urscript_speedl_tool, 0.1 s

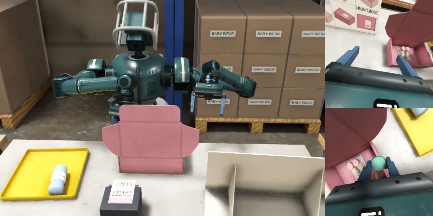R -166 701 1149, -12 92 -37, -95 -1 30, 40. L 171 638 1220, -15 59 -80, -98 0 18, 107. Base. Camera 827, -1 45 89, 100 1 0

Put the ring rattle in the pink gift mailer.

speedl(in_tool([-0.037, -0.183, -0.001, -0.11, -0.02, 0.25]), a=5) # right
rq_move(184) # right
speedl(in_tool([0.000, 0.000, 0.000, 0.00, 0.00, 0.00]), a=5) # left
rq_move(7) # left
set_base([0.000, 0.000, 0.00])
